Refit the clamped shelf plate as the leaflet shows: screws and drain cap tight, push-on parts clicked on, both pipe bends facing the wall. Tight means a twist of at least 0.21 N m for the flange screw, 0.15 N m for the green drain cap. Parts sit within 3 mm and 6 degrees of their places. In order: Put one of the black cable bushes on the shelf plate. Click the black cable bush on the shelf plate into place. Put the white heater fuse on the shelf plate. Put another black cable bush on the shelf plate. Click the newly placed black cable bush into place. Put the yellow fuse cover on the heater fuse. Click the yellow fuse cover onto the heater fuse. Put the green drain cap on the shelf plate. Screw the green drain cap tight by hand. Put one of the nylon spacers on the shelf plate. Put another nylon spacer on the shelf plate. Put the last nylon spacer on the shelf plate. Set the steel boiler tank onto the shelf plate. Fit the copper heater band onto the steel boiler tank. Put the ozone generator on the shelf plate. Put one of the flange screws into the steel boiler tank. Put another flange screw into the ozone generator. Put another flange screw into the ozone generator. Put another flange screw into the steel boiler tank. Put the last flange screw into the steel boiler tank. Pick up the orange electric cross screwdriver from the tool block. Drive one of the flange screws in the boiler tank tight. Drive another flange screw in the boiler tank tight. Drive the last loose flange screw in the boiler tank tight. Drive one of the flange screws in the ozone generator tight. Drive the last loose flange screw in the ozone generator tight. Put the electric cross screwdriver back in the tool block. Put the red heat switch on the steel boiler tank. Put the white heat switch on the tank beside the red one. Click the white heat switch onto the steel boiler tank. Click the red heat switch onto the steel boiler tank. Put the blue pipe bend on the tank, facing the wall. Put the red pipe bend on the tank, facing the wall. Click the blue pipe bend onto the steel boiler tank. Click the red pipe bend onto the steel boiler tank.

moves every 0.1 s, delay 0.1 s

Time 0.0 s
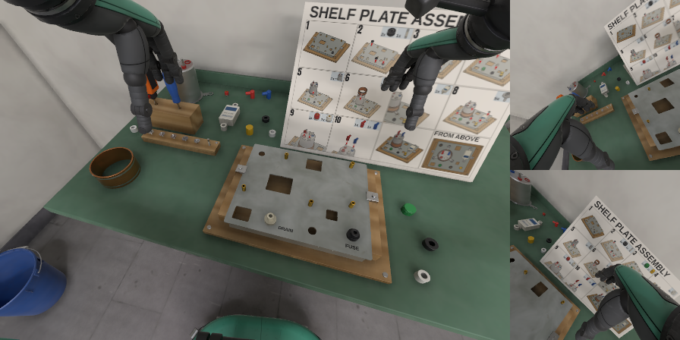C551 R561555335500600501507499600096t515488623i521606624m504606625r487607622l472604602e615548260 L463541317500600500493500400096t515512623i521394624m504394625r487393622l472396602e385527276 E505543

hold
E491499
E468497
E434493
E400489
E375486
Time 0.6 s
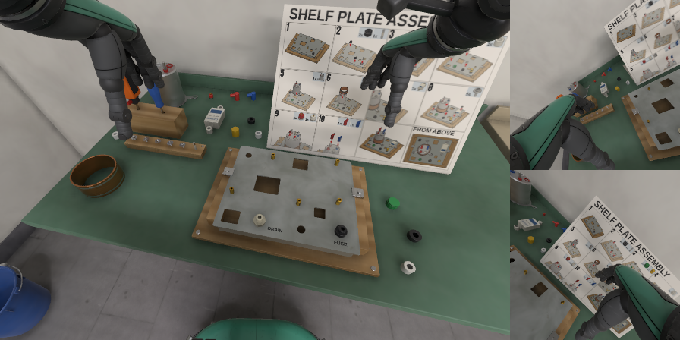C550 R549556341500600501496499600096t515488623i521606624m504606625r487607622l472604602e611548272 L454541313500600500504500400096t515512623i521394624m504394625r487393622l472396602e381527264 E499542

E363485
E365486
E382488
E412491
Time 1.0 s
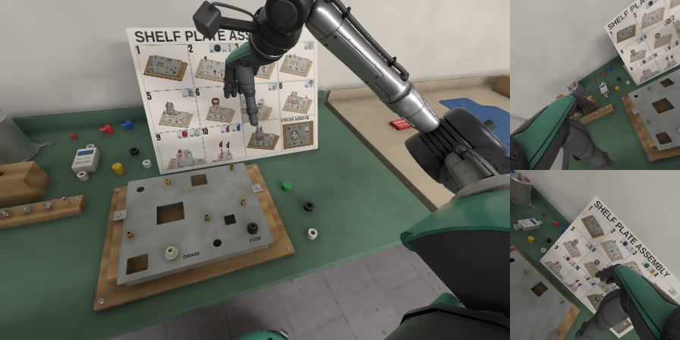C546 R485557350500600501446499584096t515488623i521606624m504606625r487607622l472604602e573550323 L418543277500600499554500416096t515512623i521394624m504394625r487393622l472396602e380528198 E468539

hold
hold
hold
hold
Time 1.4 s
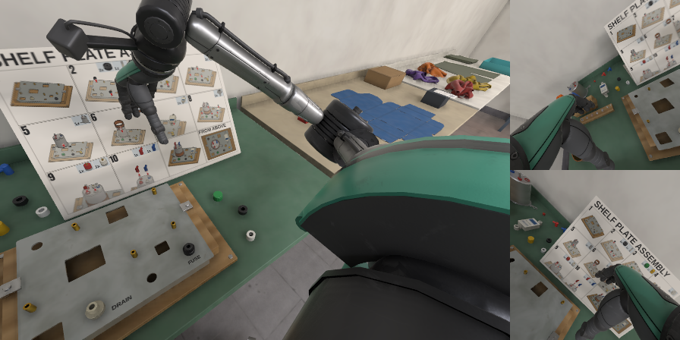C542 R450559341500600501423499564096t515488623i521606624m504606625r487607622l472604602e542551340 L407544251500600499577500436096t515512623i521394624m504394625r487393622l472396602e394530164 E451537

hold
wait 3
Rr500497501
Ri501500500m501500500r500476499l501488505
Ri502500500m502500500r501442481l504457504
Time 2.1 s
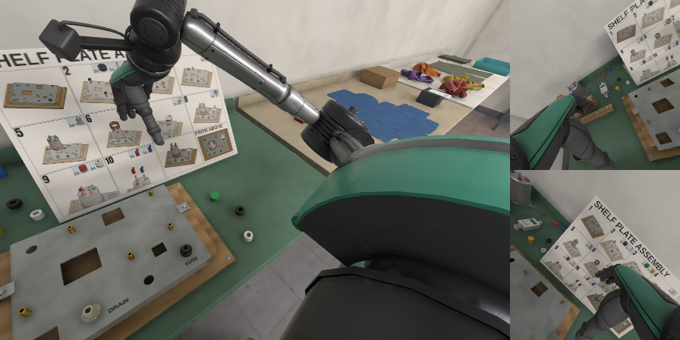C542 R449559340500600501423499564096t515488623i521606624m504606625r487604622l472604603e541551341 L407544250500600499577500436096t515512623i521394624m504394625r487393622l472396602e395530163 E450537

Ri502500500r502441455l507438480
Rr502464451l505452456
Rr501490469l502480458
Rl500499477
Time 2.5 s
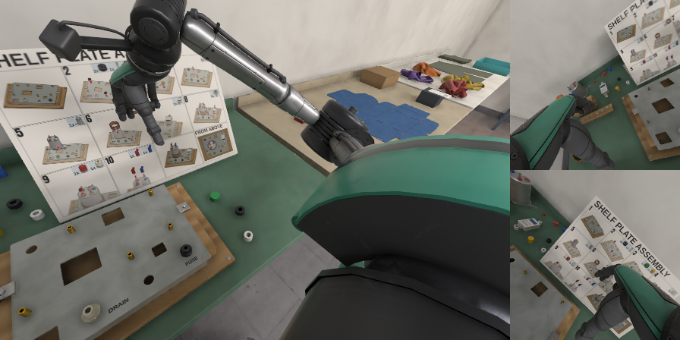C542 R449559340500600501423499564096t515488623i523605624m506606625r489540575l478538574e541551341 L407544250500600499577500436096t515512623i521394624m504394625r487393622l472396602e395530163 E450537

Rl501500495
Rr501500498l501500498 L498499498500501500500
Rr501500498l501500498 L491498493500503500500
L483497487500505500500
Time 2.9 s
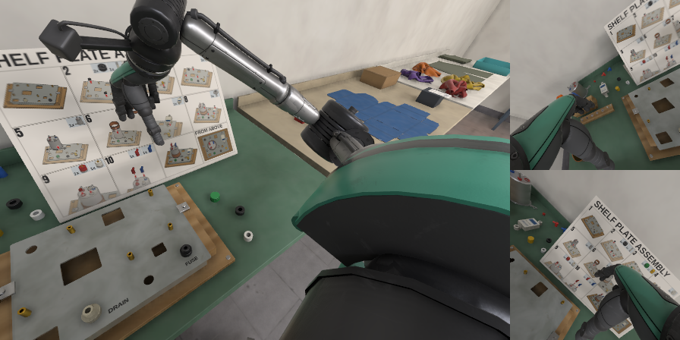C542 R449559340500600501423499564096t515488623i523606624m506606625r490539569l479538561e541551340 L406544250500600499576499435096t515512623i521394624m504394625r487393622l472396602e395530163 E450537

Rr500500498 L474496480500507500500
L468495475500509500500
L465494472500510500500
Rr500501499 L463494471500511500500
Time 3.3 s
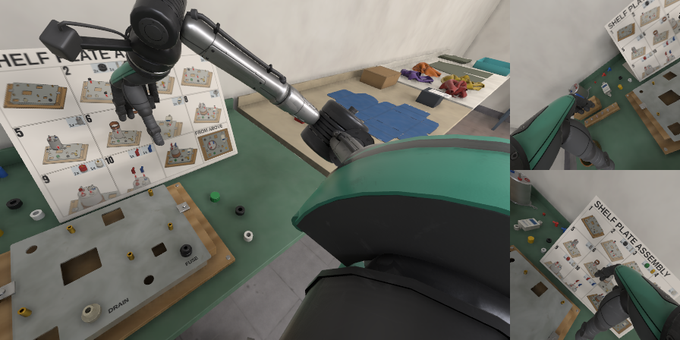C542 R449559340500600501423499564096t515488623i523606624m506606625r490539567l479539560e541551341 L395542241500600499569499427096t515512623i521394624m504394625r487393622l472396602e400531150 E450537

L462494472500511500500
L464494473500510500500
L469495476500509500500
L475496480500508501500
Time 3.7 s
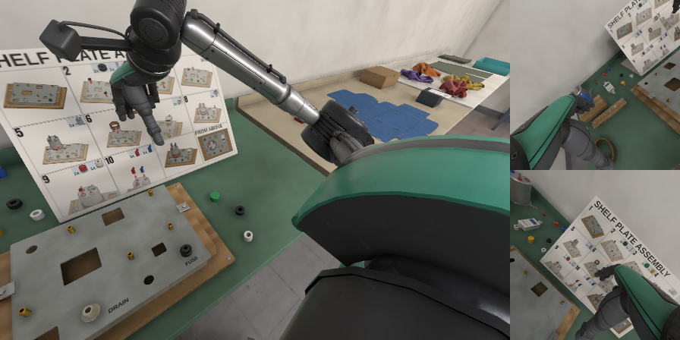C542 R449559340500600501423499564096t515488623i523606624m506606625r490540567l479539560e541551341 L380540229501600500557499418096t515512623i521394624m504394625r487393622l472396602e408532138 E450537

L482497486500505501500
L489498492500503500500
L495499496
hold
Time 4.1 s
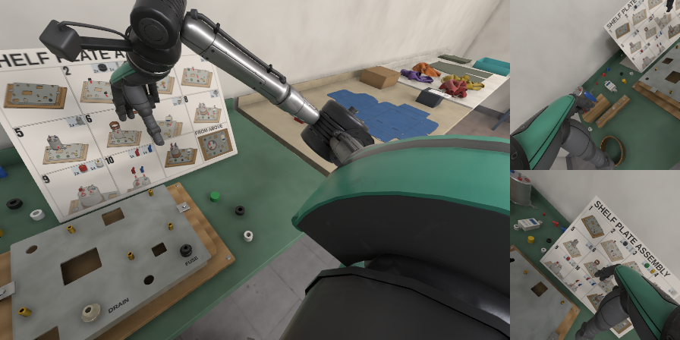C542 R449559340500600501423499564096t515488623i523606624m506606625r490540567l479539560e541551341 L373539224500600500550500414096t515512623i521394624m504394625r487393622l472396602e411531135 E450537

hold
hold
B500502496
B500505485
B501510471
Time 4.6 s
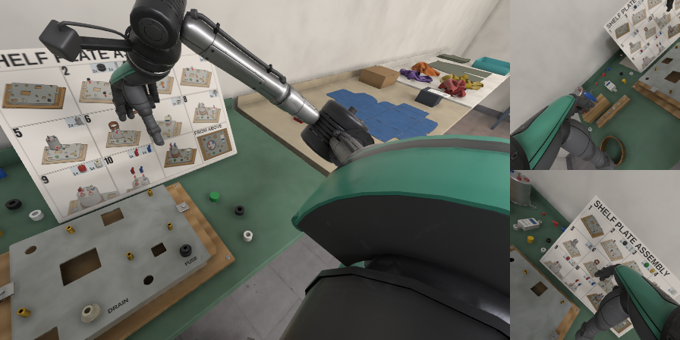C542 R449559340500600501423499564096t515488623i523606624m506606625r490540567l479539560e540551341 L373538224500600500551500414096t515512623i521394624m504394625r487393622l472396602e411531134 E450537

B501515458
B502520447
B502523437
B503526430
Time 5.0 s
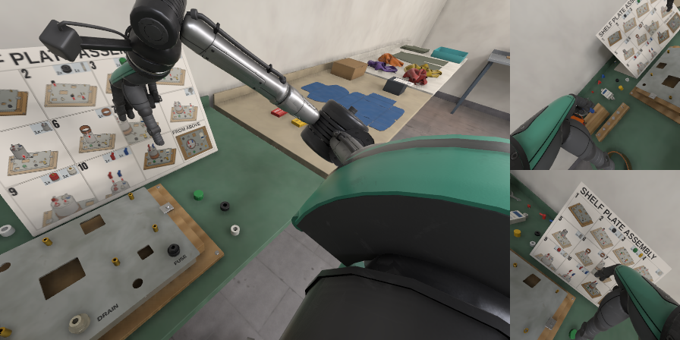C542 R449559340500600501423499564096t515488623i523606624m506606625r490540567l479539560e539551342 L373538224500600500551500414096t515512623i521394624m504394625r487393622l472396602e414531133 E450537

B503527425
B503528423
B503528424
B503527427
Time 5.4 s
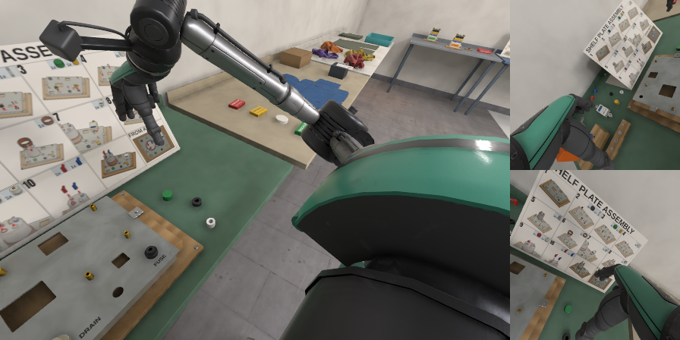C542 R449559340500600501423499564096t515488623i523606624m506606625r490540567l479539560e539551343 L373539224500600500551500414096t515512623i521394624m504394625r487393622l472396602e414531133 E450537

B502524432
B502521440
B502518450
B501514462
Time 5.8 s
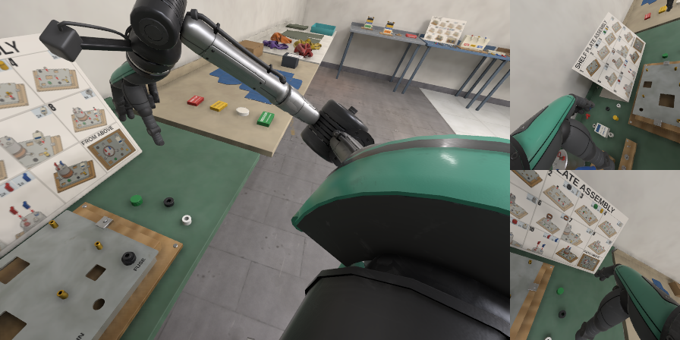C542 R449559340500600501423499564096t515488623i523606624m506606625r490540567l479539560e540552342 L373539224500600500551500414096t515512623i521394624m504394625r487393622l472396602e413531134 E450537

B500509475
B500504489
hold
hold
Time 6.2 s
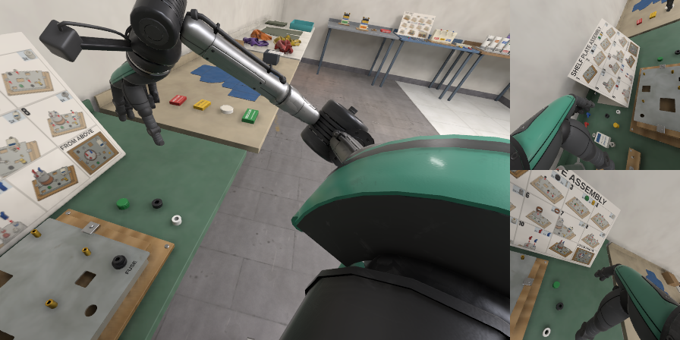C542 R449559340500600501423499564096t515488623i523606624m506606625r490540567l479539560e541552341 L373539224500600500551500414096t515512623i521394624m504394625r487393622l472396602e411531135 E450537

hold
hold
R500499499
hold
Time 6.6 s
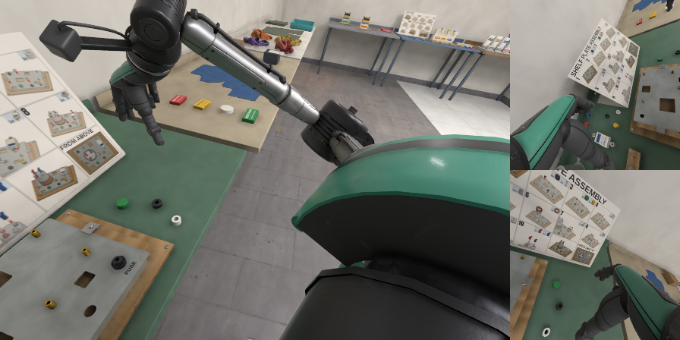C542 R449559340500600501423499564096t515488623i523606624m506606625r490540567l479539560e541551341 L373539224500600500551500414096t515512623i521394624m504394625r487393622l472396602e411531135 E450537

hold
hold
E506501
E527506
E560512
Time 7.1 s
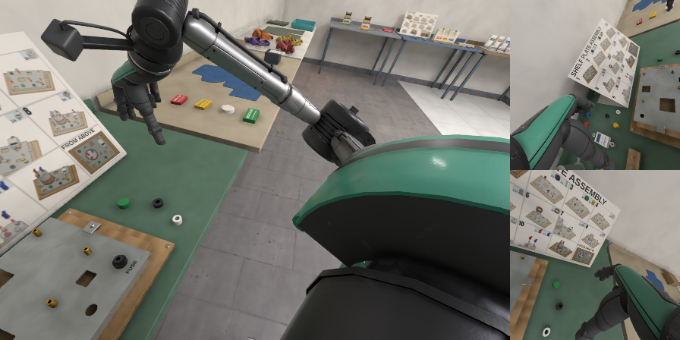C542 R450559341500600501424499565096t515488623i523606624m506606625r490540567l479539560e542551340 L373539225500600500550500413096t515512623i521394624m504394625r487393622l472396602e410531136 E451537

E594519
E619524
E630527
E623526
